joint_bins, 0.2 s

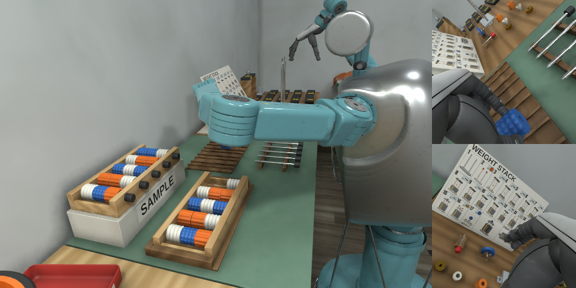R joints 138 60 -56 117 98 -115 57, 441 -282 316, 0 0 -100, 100 0 0, 96, tips 15 -12 123, 21 106 124, 4 106 125. L joints 134 62 -108 110 120 -56 -32, 526 207 90, 1 -1 -100, -30 95 -1, 17, tips 15 -26 124, 15 -71 125, 7 -45 63. Torso joints 107. Base. Camera -10 939 447, 58 -73 -37, -80 -60 -7

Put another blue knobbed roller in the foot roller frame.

128 128 128 128 128 128 128 255 128 128 128 128 128 128 128 128 128 129 157 132 137 129 112 114 5 128 128 128 128 128 128 128 128 128 128 128 128 128
